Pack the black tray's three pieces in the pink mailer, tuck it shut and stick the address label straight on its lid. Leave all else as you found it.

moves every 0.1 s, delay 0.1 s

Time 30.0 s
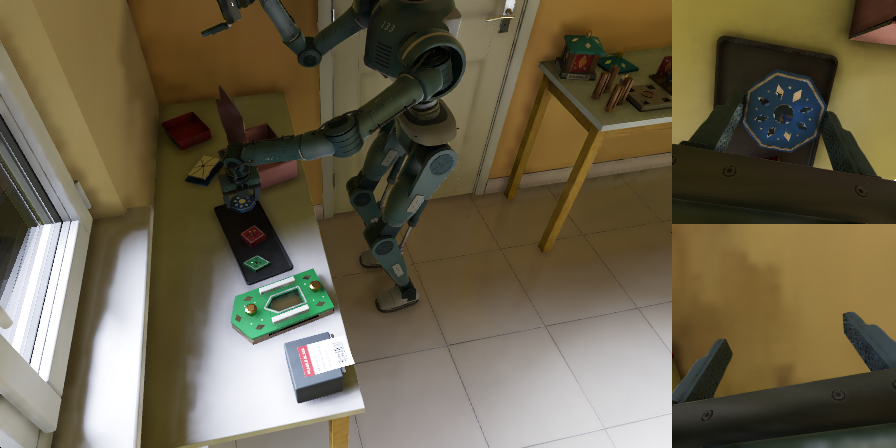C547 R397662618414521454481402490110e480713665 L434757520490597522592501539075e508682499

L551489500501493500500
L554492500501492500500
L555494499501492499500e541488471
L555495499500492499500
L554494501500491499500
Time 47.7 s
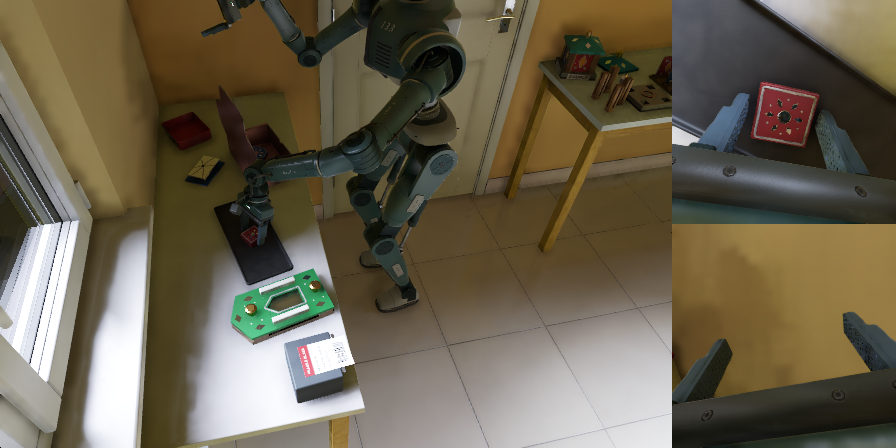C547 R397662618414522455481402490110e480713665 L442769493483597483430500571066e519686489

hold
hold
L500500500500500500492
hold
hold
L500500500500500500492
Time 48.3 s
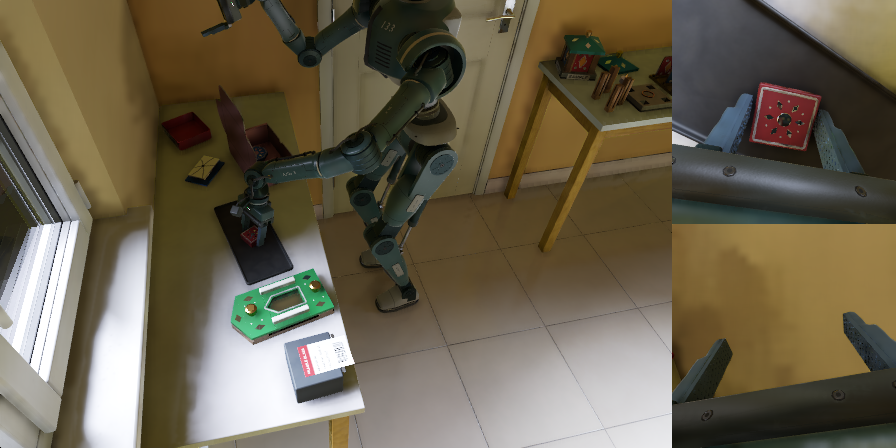C547 R397662618414522455481402490110e480713665 L442770493482597483430500571058e519687490

hold
L500500500500500500492
hold
hold
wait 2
L500492500
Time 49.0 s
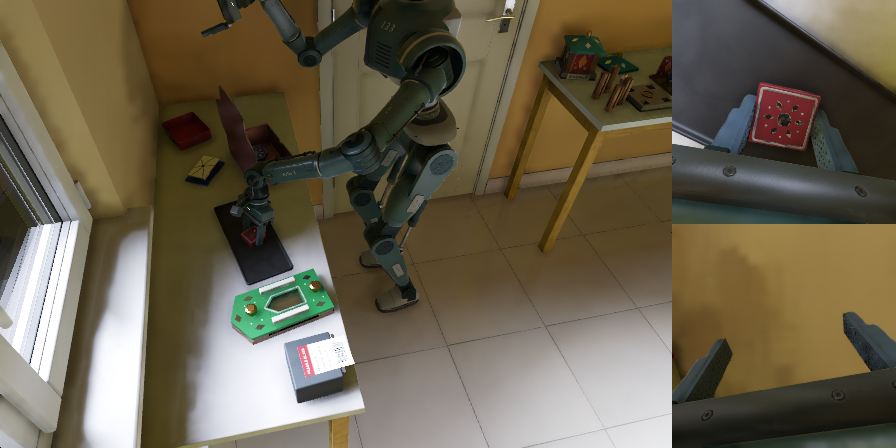C547 R397662618414522455481402490110e480713665 L442770493482597483430500571053e519687490

L501481501
L506469506
L512463514e511479485
L522468524e513481485
L531479533500501499500e514488487
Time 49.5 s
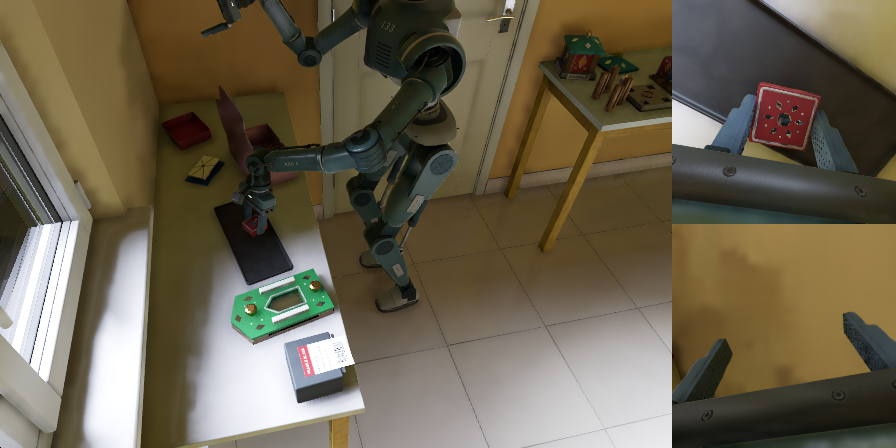C547 R397662618414521455481402490110e480713665 L444758497482597483430499571053e522681485

L536486539
L536489541
L532490544
L525491548500501499500
L512491550e480502514
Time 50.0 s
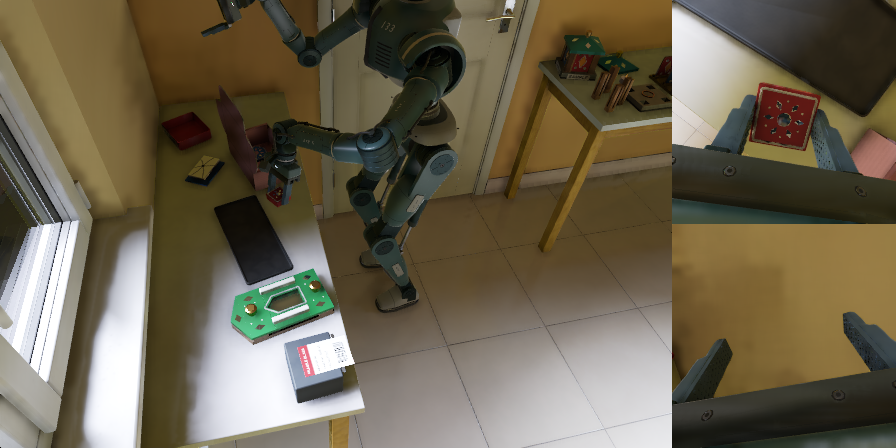C547 R397662618414521455481402490110e480713665 L462750518482597483431500572053e528678481

L500491550e471499521
L487490549500501500500
L476491547
L467492545501501500500
L463493542
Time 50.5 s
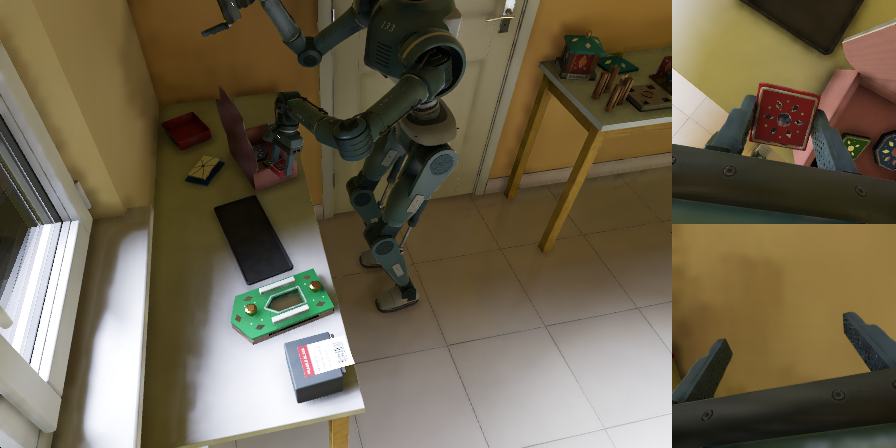C547 R397662618414522455481402490110e480713665 L459745544482597483432500573053e512679493

L463497539
L467505535500501501500e477502541
L475518526e485505533
L484530516
L493540507
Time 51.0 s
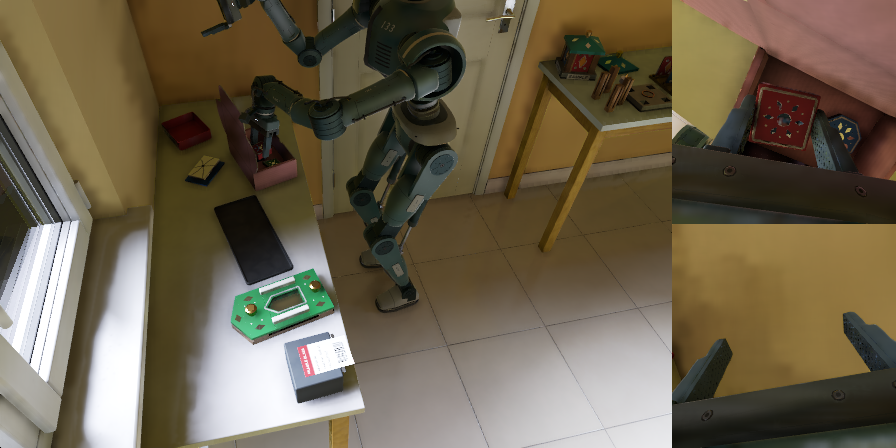C547 R397662619414522455481402490110e480713665 L441746564482597484433500574053e498681516

L498544502
L500539499
L500530499
L500522499
L501515500
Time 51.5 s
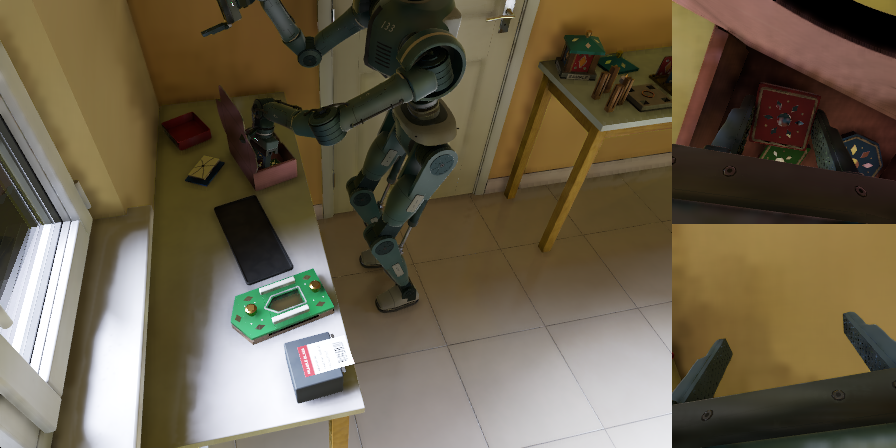C547 R397662618414522455481402490110e480713665 L439767565482597484433500574053e499691522

L501507500
L500501500500500500511
hold
hold
hold
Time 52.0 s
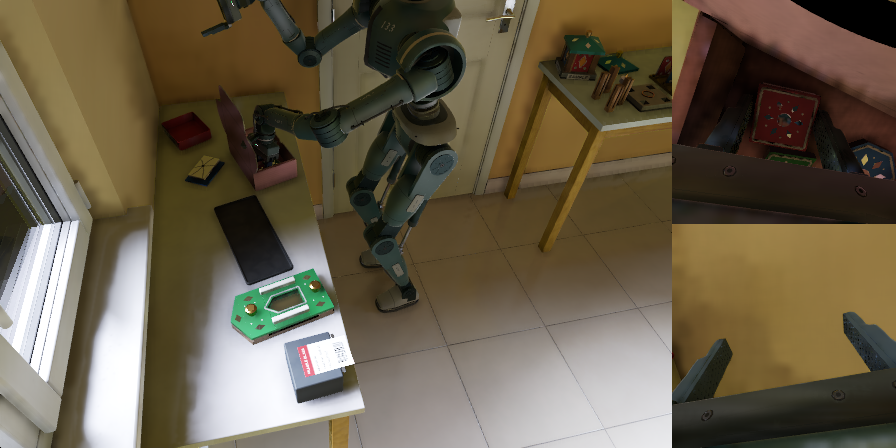C547 R397662618414522455481402490110e480713665 L439771565482597484433500574064e499694524

hold
hold
R500504499501500498460 L500493500
R501508499502499494460 L501483501e497489495
R501515498503498490460 L503468502e496481490
R501521497504498486460 L505457502500501500471
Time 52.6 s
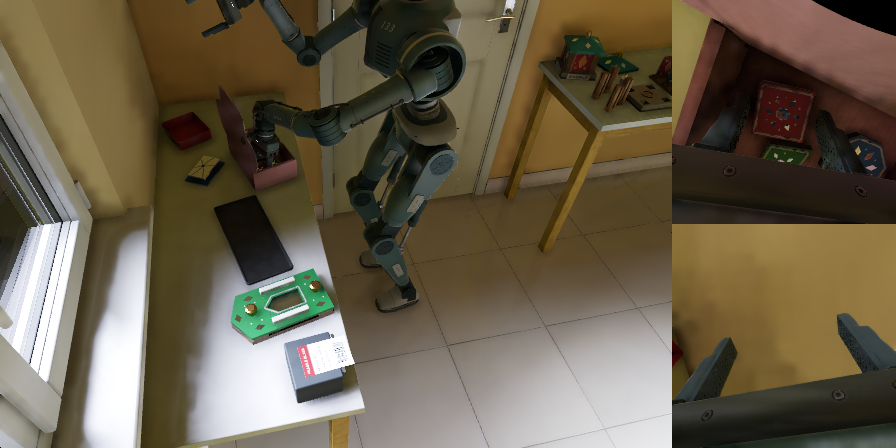C547 R398665618416528454475404488095e479712665 L440765566482597484433500574064e499691522

R501524496505497484460 L505452500500503500500
R502524495506497483460 L507454497500505500500
R502525496506497483462 L508465492500509502500
R503525496505497483500 L509477488500514503500
R503525496505497483500 L509487486500517503500e511488474
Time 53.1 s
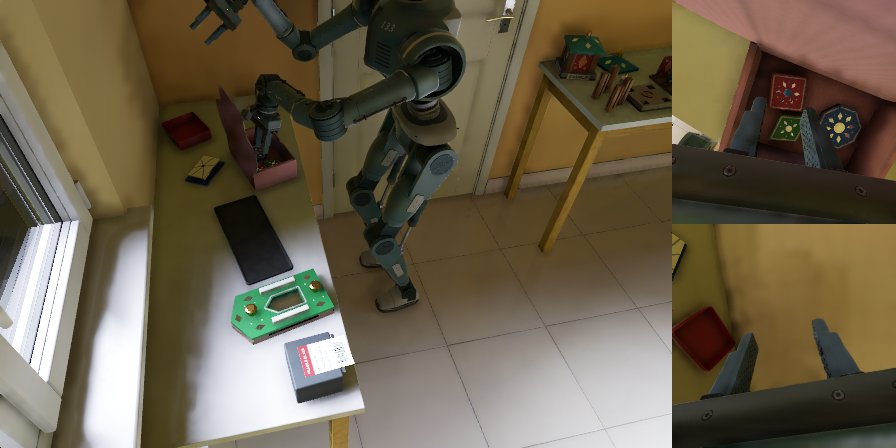C547 R399678616431556455449417476050e475708665 L444743564478597486442498581035e499680513

R503524496506497483500 L509492486501517503500
R503524497506497483500 L509494485501518503500
R504524496506497483500e494491490 L510495485501518503500
R504524497505498483500 L510495485501518503500
R504523497505498483500 L509495485500517503500
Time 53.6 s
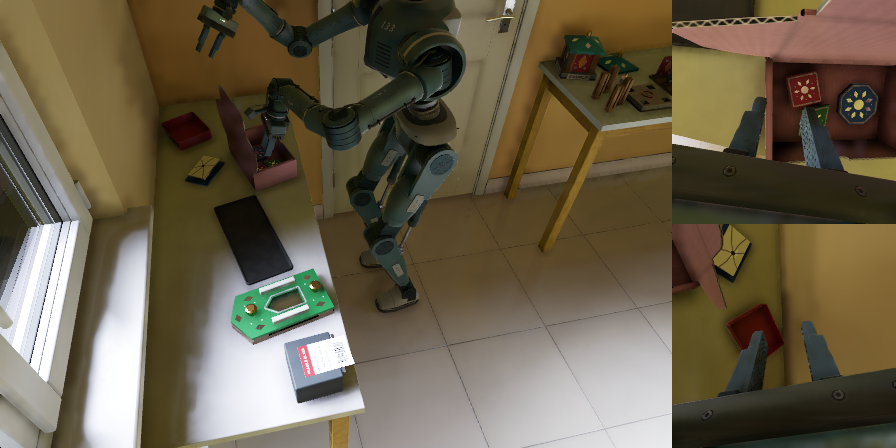C547 R401691614455579459427441465034e472702661 L449738556469595497472494596035e507676498

R504523497506497483500 L509495484500518504500
R503522497506497484500 L509495485501518504500
R504523497505497483500 L509494485501517503500
R504522497505497483500 L508493486501517503500
R504522497506497483500 L506493486501518503500e521492483
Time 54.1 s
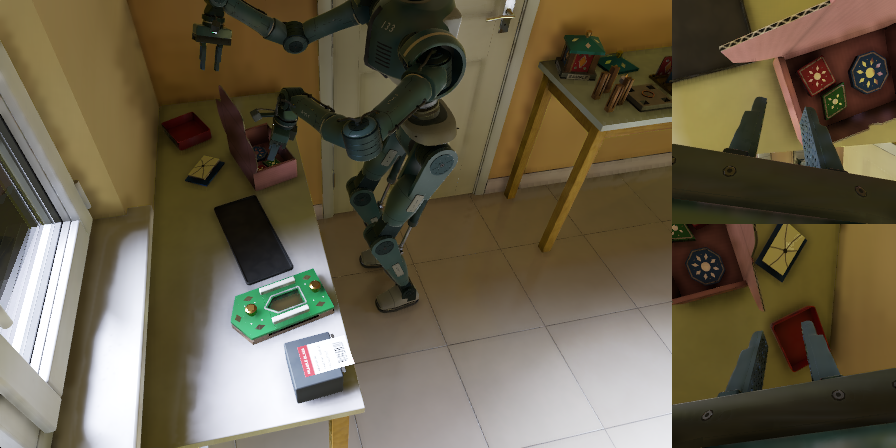C547 R403704613485593467415471456034e468696656 L454735548463593509506493600035e519674486

R504521496506497484500 L505492486500518504500e520491485
R504521494505498485500 L503491487500518504500
R503520492504498488500 L502490488501518503500
R501516489502499493500 L500489488501518503500
R500511489501500497500 L499489488501518504500
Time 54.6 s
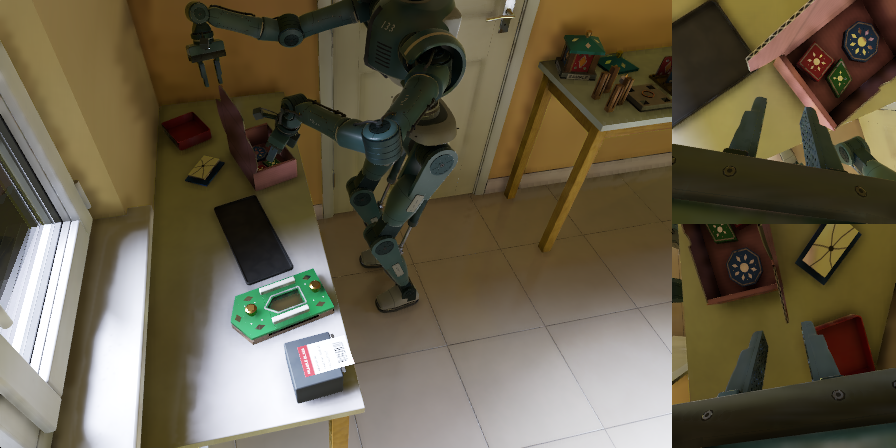C547 R405715609512596476413499451034e465686649 L456730541462590523539493592035e530670478

R500506493 L497488488501517504500
L495487489500517503500
L494486490500518503500
L493486490501518504500
L493486489501518504500
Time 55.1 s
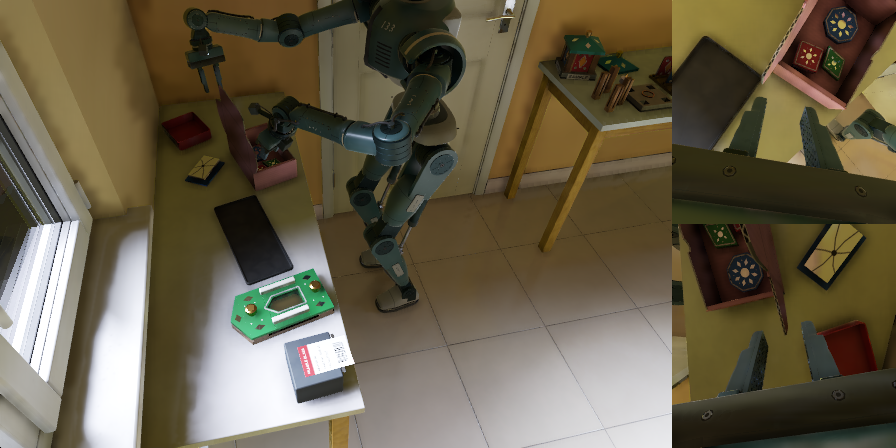C547 R405718607514596476413500451034e465684646 L454723535466587536568496574035e535669475

L493486489500518504500
L491490492500517503500
L489494495500514503500e489497505
L488500500500508502500e490499505
L489504503500503501500
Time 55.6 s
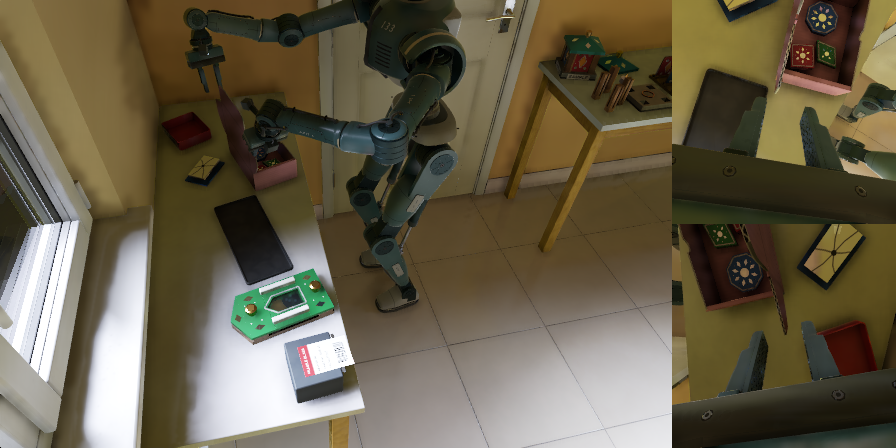C547 R405718607514596476413500451034e465685646 L449718530473585546586500551035e533668476

L494505503500501500500
hold
R500500500
L500500500
R500501500500500500489 L499501500500500500489
R501505499 L498504502
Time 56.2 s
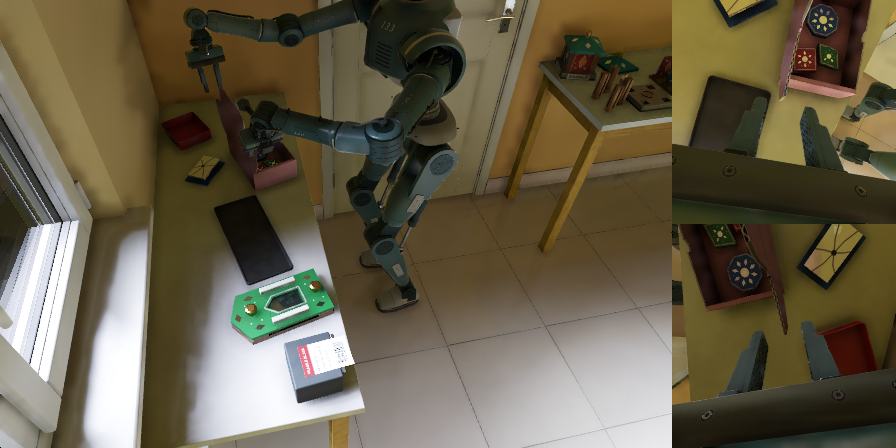C547 R405718607514596476413500451034e465684646 L447719531474585546587500549035e530669478

R502510498500500500481 L498509505500500500481
R503516496 L496515508
R504521495 L494519511
R504523495 L494520511
R503520495 L495518510
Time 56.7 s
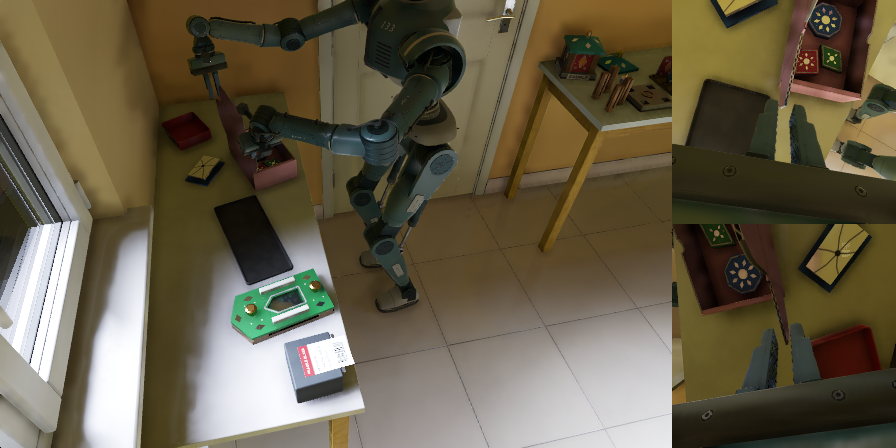C547 R406724605514596476413500451014e466689646 L445725534474585546587500549013e528672480

R502516496 L496514507
R501512497500500500486 L497510506500499500487
R502507499500503500500 L499505504500497500500
R503502500500506500500 L501502503500494500500
R503500501500511500500 L504500503499489500500
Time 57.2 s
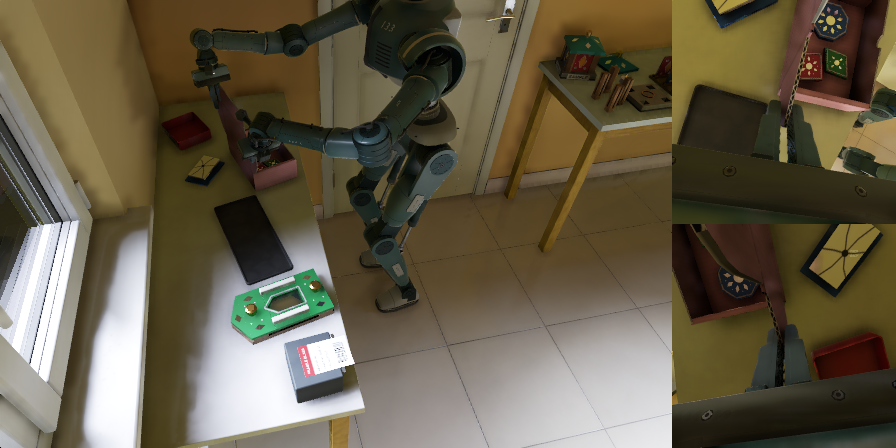C547 R407732604513596476412500452003e468693645 L443732538473585546586500551004e525675482

R504500501500515500500 L505500504500485500500e506493495
R505500501500517500500 L506500505500483500500e504490496
R506500502500518500500 L506500506500482500500e503492497
R506500501500518500500 L506500507500482500500e501497499
R506500501499519501500 L506501507500482500500
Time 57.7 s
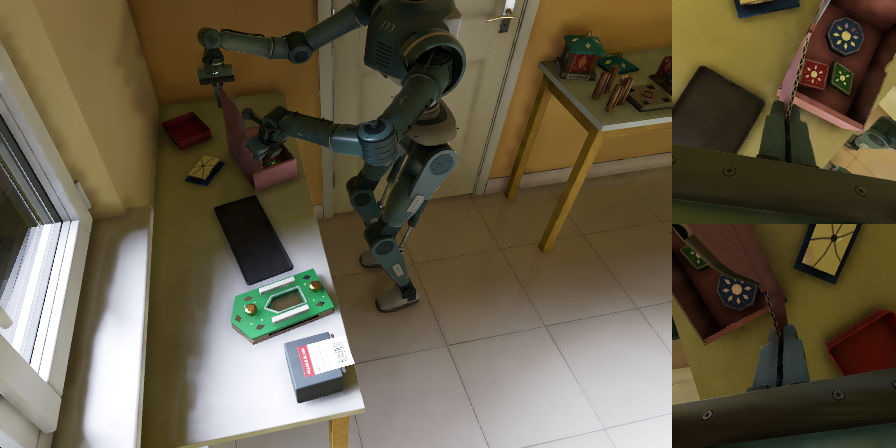C547 R410732605506596473403500477002e472702648 L445732541461585536569501572002e528672479

R507500500499519501500 L506501508500482500500
R507500500499518501500 L505501508500482500500
R507501500499518501500 L505501508500482500500
R507501499499518501500 L505501509500482500500
R507501499498518501500 L504502509500482501500
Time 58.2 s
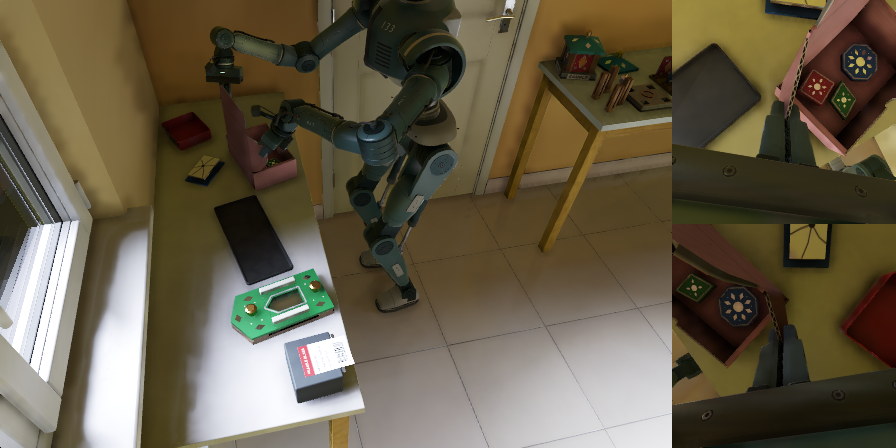C547 R414732605495596472401498512002e478711650 L448732544449584521541502591002e527672480

R507501499498518502500 L503502509499482501500
R507501499498518502500 L503502509500482502500
R507501499498518502500 L503502509500482502500e484507514
R507502498497518502500 L503502510500482502500e482506516
R507502498497518502500 L502503510500482502500
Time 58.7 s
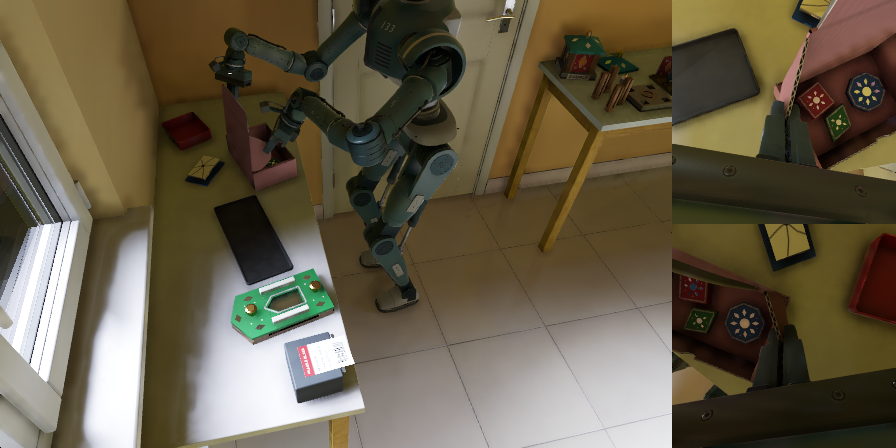C547 R417732604482594472411497545002e485719648 L450732549442581501507504600002e520677485

R507502498497517502500 L502503509500483503500
R507502498496517502500 L502503509500483503500
R507502498496517503500e518512491 L501503510500483504500
R507503498496517503500 L501504509500483505500
R508504498494516505500 L502506509499484507500
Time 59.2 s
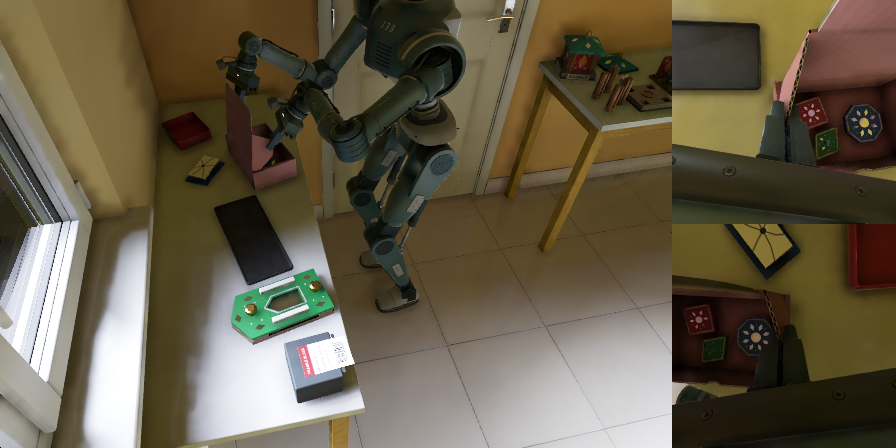C547 R421733603469592474431497572002e493725645 L451733554439577480474504596002e511683496

R509506499493514507500 L504507509498486509500
R509507500492512509500 L505509509497488511500e490514523
R510509502491509510500 L506511508496491512500
R510511504491506513500 L507513507495494514500
R509512504492503514500 L508514506493497514500
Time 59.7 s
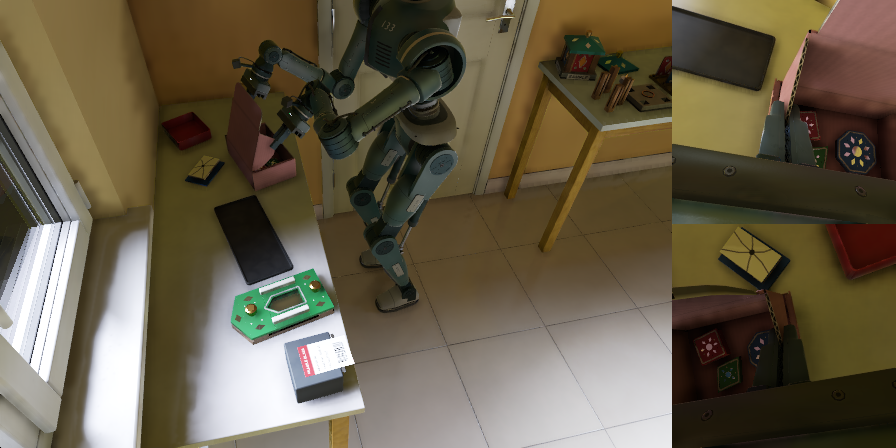C547 R426736603450582471451501587002e509734645 L453737559432562460450500587002e505691508

R508513505492501515500 L508515505492499514500
R508513505493500515500 L507516504492501514500e499514517
R507513505493499515500 L506516503492501514500e499513517
R506512504494499514500 L506515502493501512500
R504508502496500510500 L504512502494501509500
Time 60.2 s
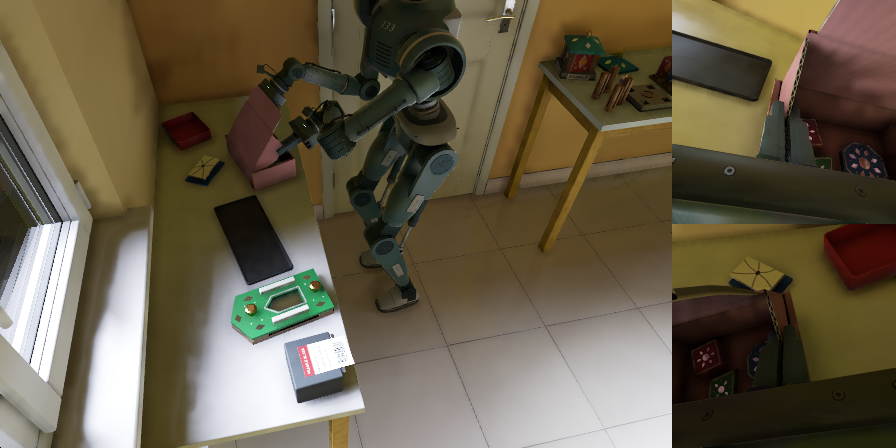C547 R431743606429558460452502588002e533741655 L457744562418532452449499586002e504700518

R502505501497500507500 L503508502497500505500
R501503500 L502504501499500502500
R500501500
hold
hold
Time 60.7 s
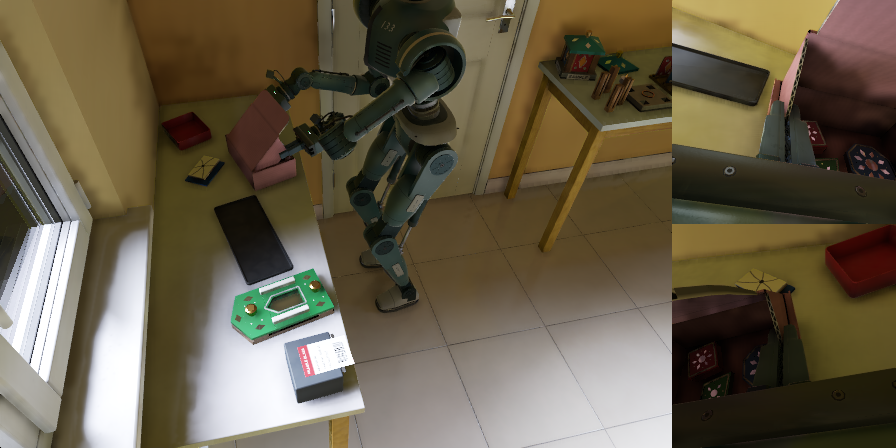C547 R432746607423547456451501587002e540741660 L458748562415520450449499586002e505703522

R499500500500500500516
hold
R500500500
hold
R504498502
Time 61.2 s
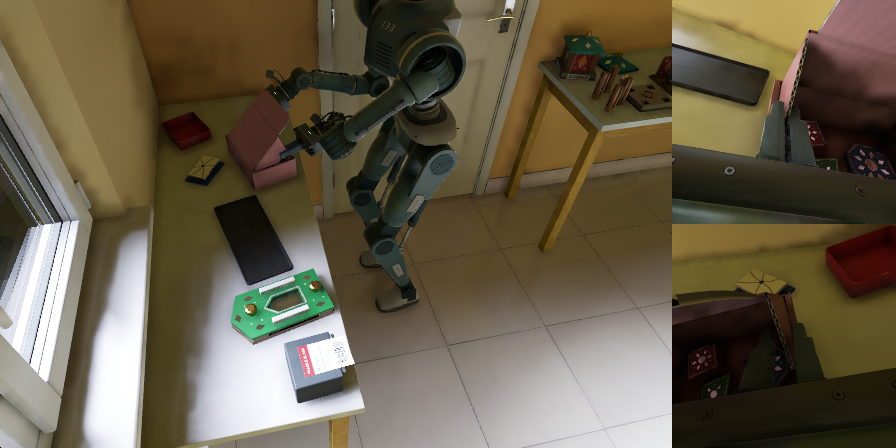C547 R432746607423547456451501587018e540741660 L458748562415520451449499586002e505703522

R510495505
R516490509
R522485512501500500500
R521482511503497499540
R514479507507492499540
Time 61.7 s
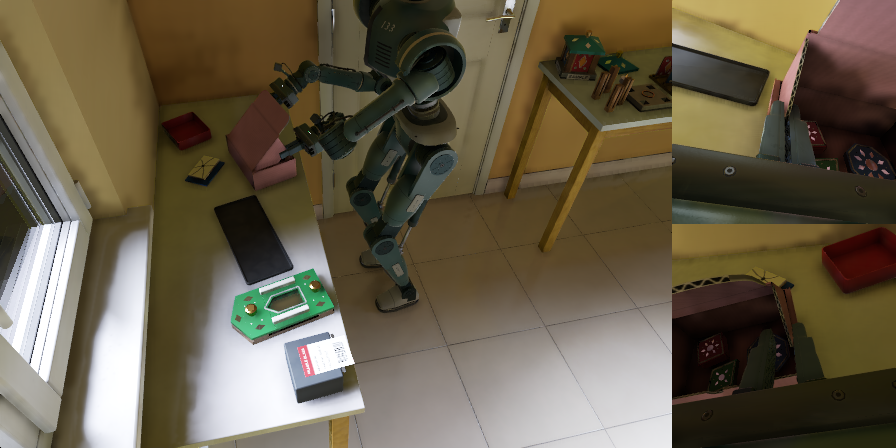C547 R440741611423548457451501587019e546741663 L458748562415520451449499586002e505703522

R509476503511488499540
R508474501512486499536
R507474501512486498500
R506474501513486498500e459494513
R506475501513486498500
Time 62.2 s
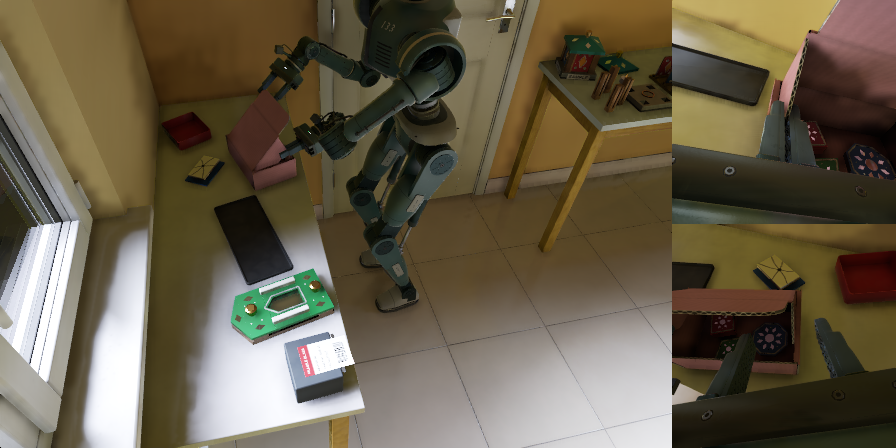C547 R445727613435559451432485572063e533739674 L458748562415520451449499586002e505703522

R506476501512486498500
R505478500512486498500
R505479497513486498500
R504482495512487498500
R503485493512486499500e461479502
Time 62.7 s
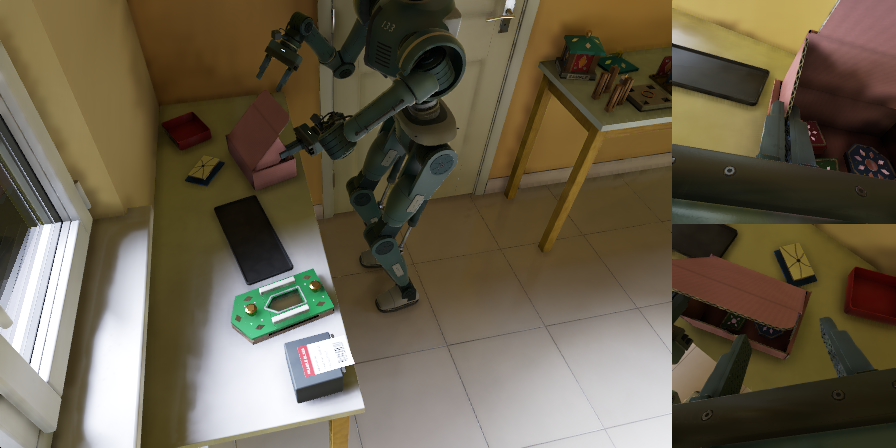C547 R448715612450572452416473547068e509732677 L458748562415520451449499586002e505703522

R503486491512486499500e458471509
R502489489512486498500e459466511
R501491487512486498500e462465508
R500494485512486498500e466465503
R500497483512486498500e469466497
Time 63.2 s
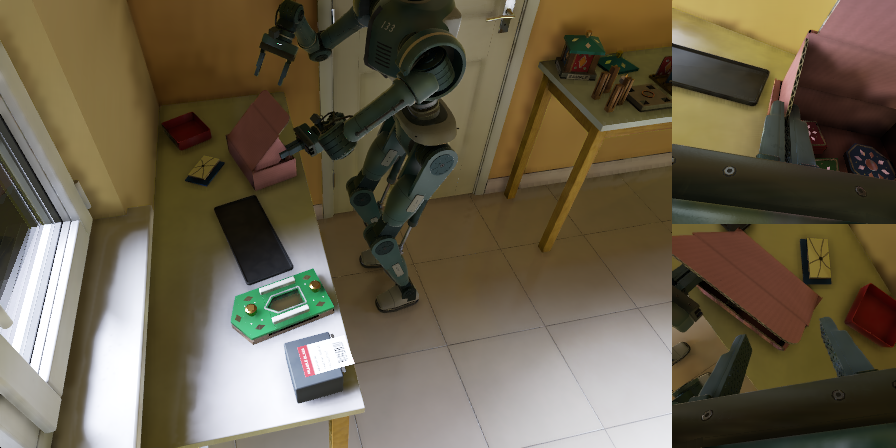C547 R449709607464584458407468516068e487717681 L458748562415520451449499586002e505703522

R499499481512486498500e472467493
R498501478512486498500e474467489
R497502476512486499500e476468485
R496504475512486499500e478468481
R496505475512487498500e480467479
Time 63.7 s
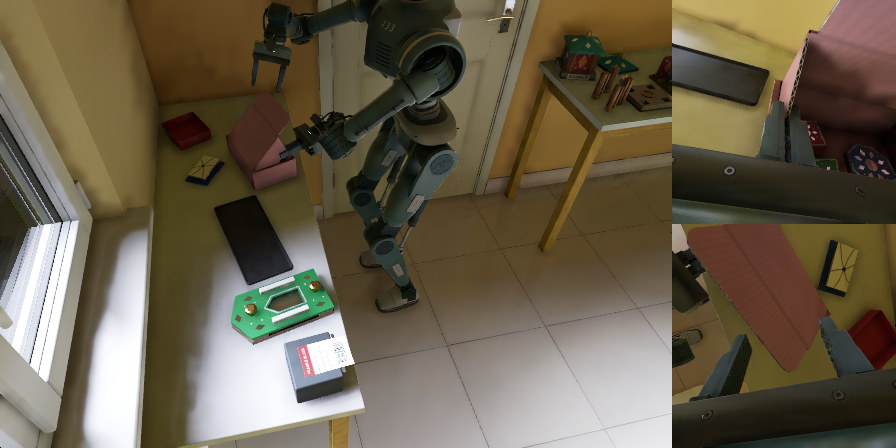C547 R448709595476593472406471483068e472698676 L458748562415520451449499586002e505703522

R496504475512486498500e482466476
R496504475511486499500e486469474
R496507478510488499500e490475473
R497511481509489499500
R501516489506493499500
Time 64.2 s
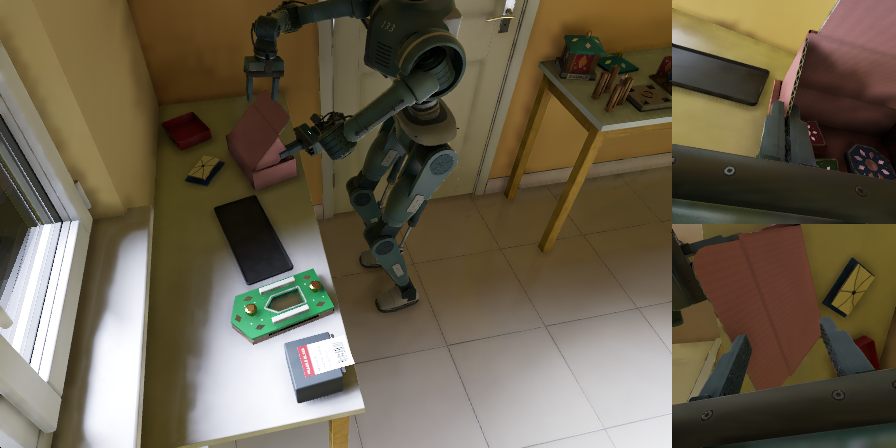C547 R446713583484598488413480455068e463681662 L458748562415520451449499586002e505703522

R507520499503497500500
R511523505
R512524507
R509525506
R504528504 L500501500
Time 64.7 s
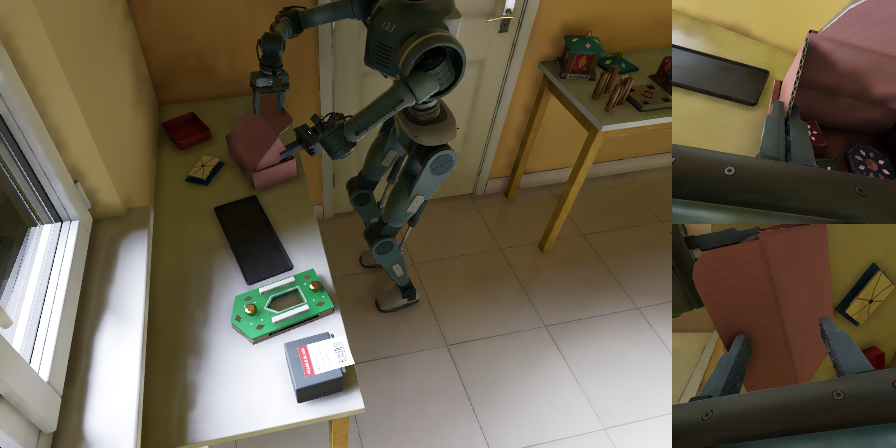C547 R451724583485598492415483450068e464685660 L458748562415519451450499586002e505703522

R498529500
R492529496
R487524494
R485519492
R490510495
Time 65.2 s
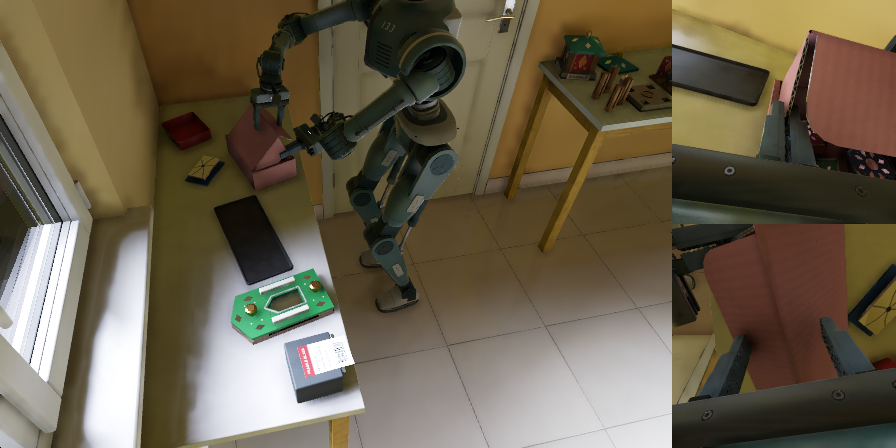C547 R449737582486599492415484450069e466691661 L458748562415519450449499586002e505703522

R498502499
R505495503
R508490505
R508488504
R506490503
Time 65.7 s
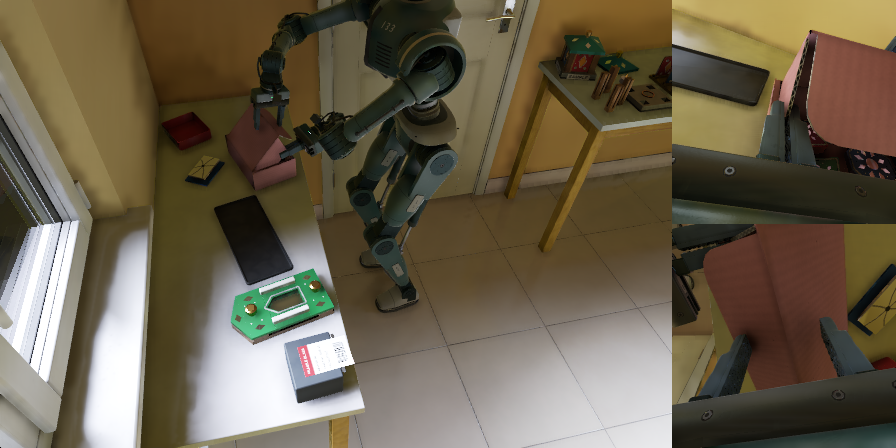C547 R450735583485599492415483450068e466691661 L458748562415519450449499586002e505703523

R504494502
hold
hold
R500500500
hold
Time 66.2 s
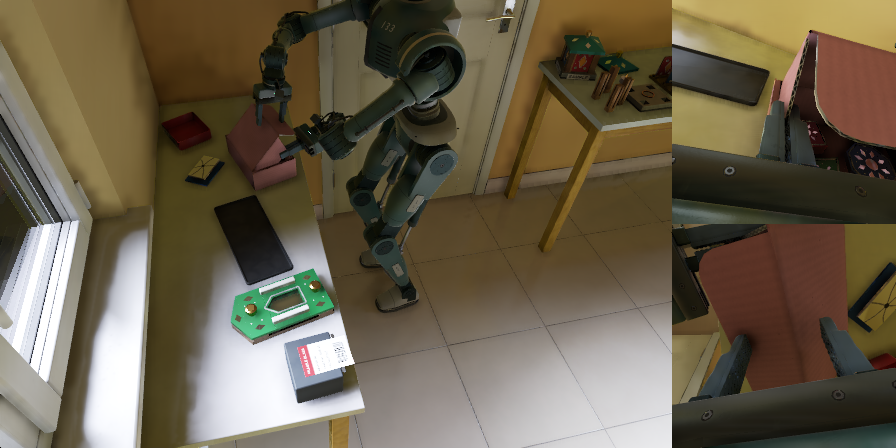C547 R451733584485598492415483450068e466691662 L458748562415519451449499586002e505703522

L500501500501500499516
hold
hold
hold
hold
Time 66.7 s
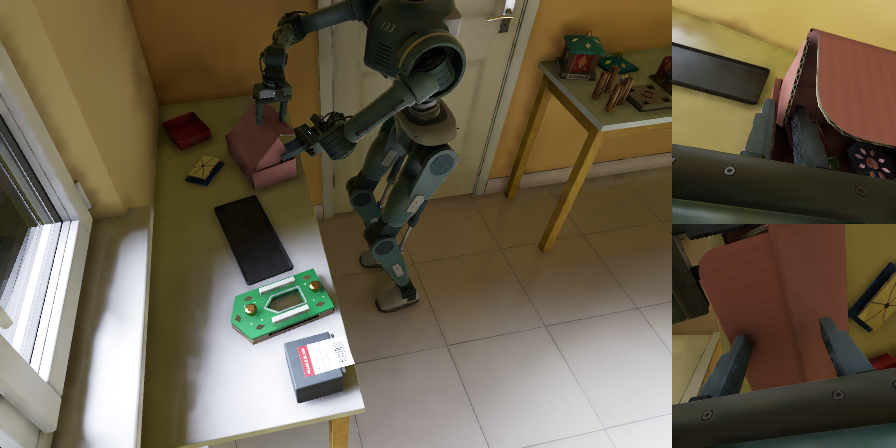C547 R451733584485598492415483450068e466690662 L458748562415520451449499586018e505703522

hold
L503499502
L510498507e515519497
L519496510501501499500e531536492
L526494510502501498500e539541491
L523493503504502495500e537531487
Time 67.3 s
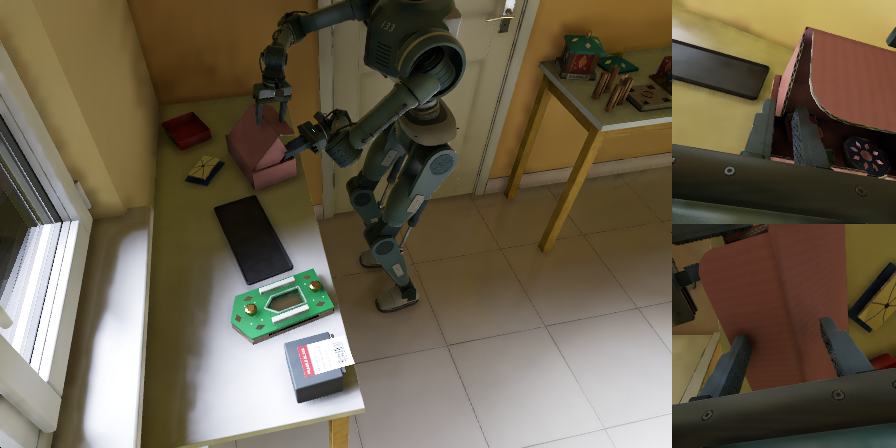C547 R451733584485598492415483450068e466690662 L462747565415522451450499586018e511711521

L515493490507503490500e533516475
L508494481509505487482e527502466
L504495480510505486500
L499497482511505486500
L493499483511505486500
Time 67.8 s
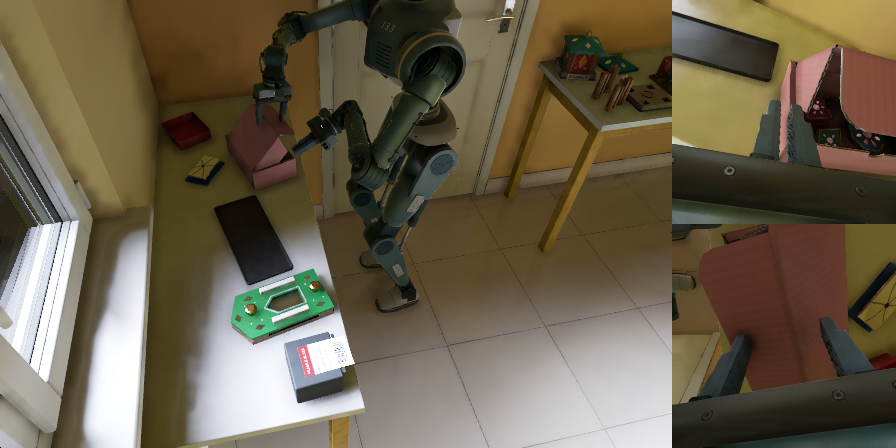C547 R451733584485598492415483450068e466690662 L470744560419544461455495589004e527718507

L487500484511506486500
L481501485511507486500
L475503486511508487500e503476476
L469504486511510489500e502475479
L464505487511511491500e501478483
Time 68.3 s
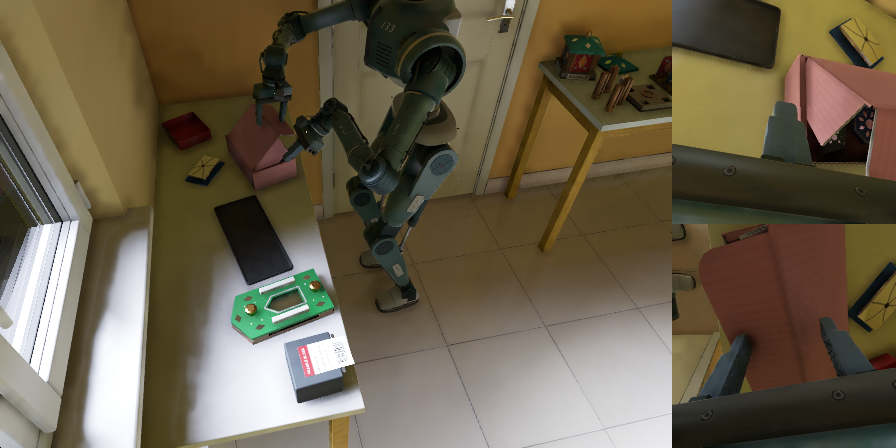C547 R451733584485598492415483450068e466690662 L462744551430570483464487592000e532707492

L459506487511513493500e498481488
L456506489512514494500e494483493
L455506490512514494500
L458506497511514494500
L461506507511515495500
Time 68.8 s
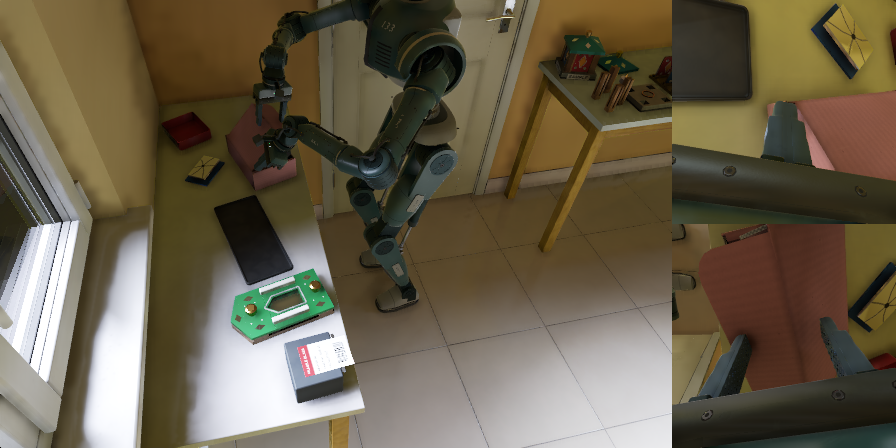C547 R451733584485598492415483450068e466690662 L440747544440579514483471594000e529697487

L466506520512515495500
L469507532512514495500
L477510535510512495500
L487516532507510496500
L497520523504507498500
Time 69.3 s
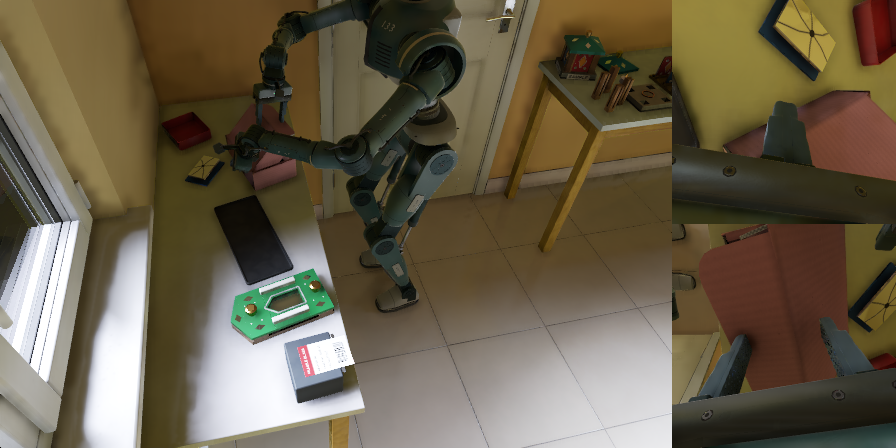C547 R451733584485598492415483450068e466690662 L421750555456578545503451587000e514698501

L505521514
R498503499 L510516507
R495509498 L512509506
R493513497 L509504505
R492514496
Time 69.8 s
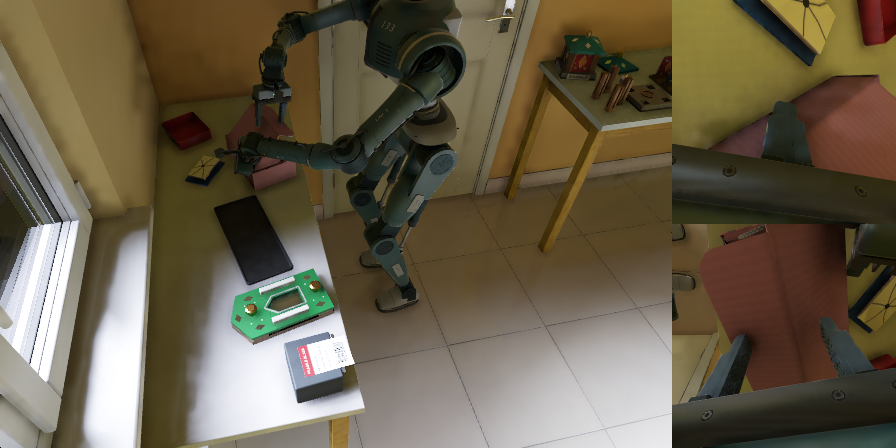C547 R450734583485599492415483450068e466691662 L423759563460577550508448585000e513703506

R491513495
R491512496
R492512496
R493512497
R495512498
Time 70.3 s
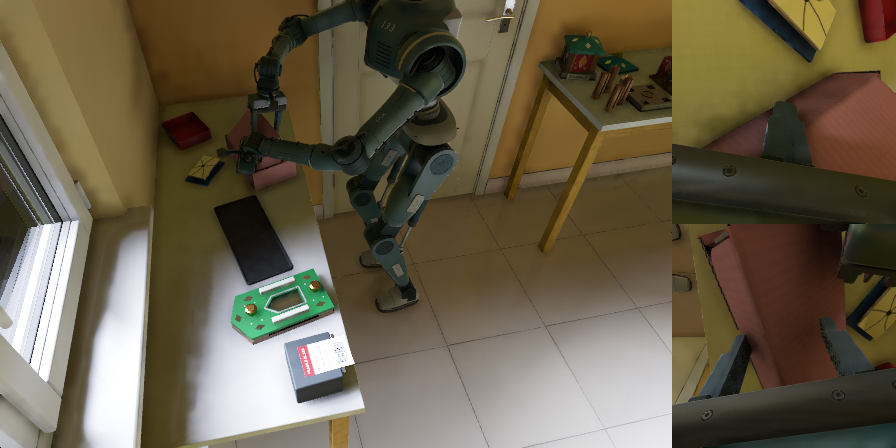C547 R447741581485599492415483450068e467693659 L424759563460577550508448585000e513703506

R497512499
R499513500
R502513501
R504512502
R504510503
